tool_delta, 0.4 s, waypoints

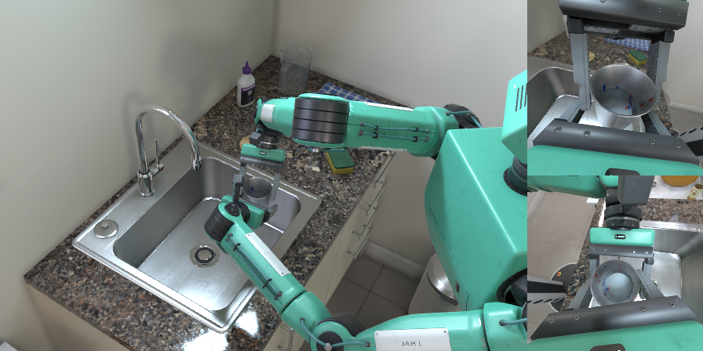R 38 1035 957, -13 78 -62, -98 0 20, 75. L 40 1081 967, 39 49 78, 89 0 -45, 92. Camera 1207, 4 71 70, 100 -5 0

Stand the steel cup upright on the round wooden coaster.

R500500499500500500490 L500501490500500500504
